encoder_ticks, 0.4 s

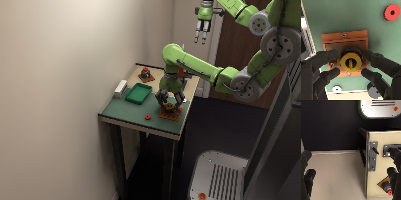R joints 27 -41 61 95 115 154 -2, 325 -324 204, 0 0 -100, 0 100 0, 126, tips 18 -74 147, 18 74 147, -18 74 147, -18 -74 147. L joints -22 -16 22 88 141 116 -23, 374 80 43, 0 0 -100, 99 -11 0, 39, tips 19 28 147, 18 -27 147, -18 -27 147, -18 27 146. Torso joints 829. Base. Camera 168 885 761, 27 -72 -64, -94 -34 0
2359,1587,2741,3124,3355,3799,2020,126,18,-74,147,18,74,147,-18,74,147,-18,-74,147,1800,1869,2302,3045,3656,3367,1787,39,19,28,147,18,-27,147,-18,-27,147,-18,27,146,829,0,0,2048

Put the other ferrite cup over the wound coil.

2359,1588,2741,3122,3355,3799,2020,126,18,-74,147,18,74,147,-18,74,147,-18,-74,147,1750,1932,2326,3022,3600,3466,1945,46,19,31,146,18,-31,147,-18,-31,147,-18,31,146,828,0,0,2048
